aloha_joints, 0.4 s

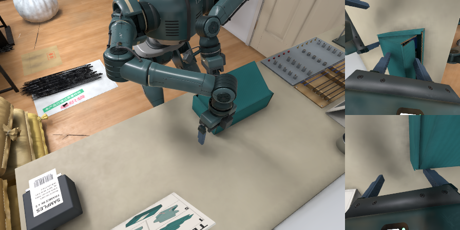R joints 99 26 -99 74 -81 87 -142, 555 -145 71, 0 0 -100, -14 99 0, 105. L joints 132 -1 -117 101 -73 62 -17, 427 -58 133, 39 0 -92, -87 34 -36, 62. Torso joints 193. Base. Camera 819 -449 666, -53 29 -80, 50 87 -1
[2.306, -0.011, -2.035, 1.756, -1.283, 1.074, -0.305, 0.57, 1.730, 0.461, -1.735, 1.287, -1.409, 1.518, -2.474, 0.95, 0.193, 0.000, 0.000, 0.000]

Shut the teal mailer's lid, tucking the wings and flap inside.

[2.287, -0.018, -2.052, 1.771, -1.306, 1.050, -0.279, 0.56, 1.729, 0.460, -1.735, 1.285, -1.407, 1.519, -2.479, 0.96, 0.193, 0.000, 0.000, 0.000]
